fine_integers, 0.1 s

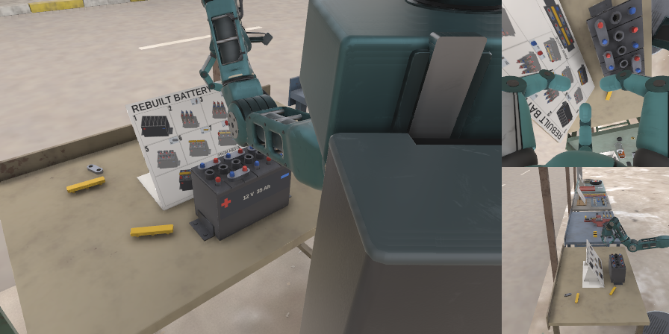R 594 194 314, 0 0 -100, -97 25 0, 44, tips 0 -30 136, 26 15 136, -26 15 136. Base. Camera -245 145 664, 82 0 -57, 0 -100 1
59394,19368,31436,19212,-24827,-46,4367,0,-3042,13615,2626,1516,13586,-2569,1483,13628,0,0,0

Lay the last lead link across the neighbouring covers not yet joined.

59612,19538,31315,19209,-24822,-49,4371,0,-3061,13626,2638,1550,13599,-2608,1475,13641,2651,94,706
